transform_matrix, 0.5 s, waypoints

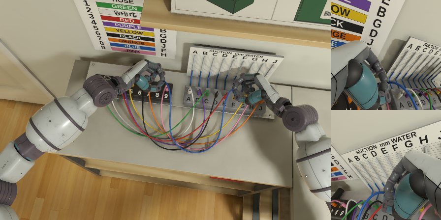R 942 -179 141, -1 83 -56, 100 1 0, 0, tips 22 50 134, 27 66 137, 9 56 78. L 934 81 140, 1 -82 -57, -100 -2 1, 0, tips 22 -49 134, 27 -66 136, 9 -55 80. Base. Camera 478 -9 1094, 34 6 -94, 16 -99 -1
right matrix: -0.009 1.000 -0.011 0.942 0.560 0.014 0.828 -0.179 0.828 0.001 -0.560 0.141; gripper: 0.000; thumb: 0.022 0.050 0.134; index: 0.027 0.066 0.137; middle: 0.009 0.056 0.078
left matrix: 0.014 -1.000 0.011 0.934 -0.568 -0.017 -0.823 0.081 0.823 0.005 -0.569 0.140; gripper: 0.000; thumb: 0.022 -0.049 0.134; index: 0.027 -0.066 0.136; middle: 0.009 -0.055 0.080
base: 0.000 0.000 0.000

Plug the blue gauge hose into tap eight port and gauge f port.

right matrix: -0.008 1.000 -0.011 0.942 0.560 0.014 0.828 -0.179 0.828 0.001 -0.560 0.141; thumb: 0.026 0.062 0.127; index: 0.030 0.055 0.130
left matrix: 0.014 -1.000 0.012 0.933 -0.568 -0.018 -0.823 0.095 0.823 0.005 -0.568 0.107; thumb: 0.025 -0.056 0.131; index: 0.029 -0.061 0.133; middle: 0.009 -0.054 0.086
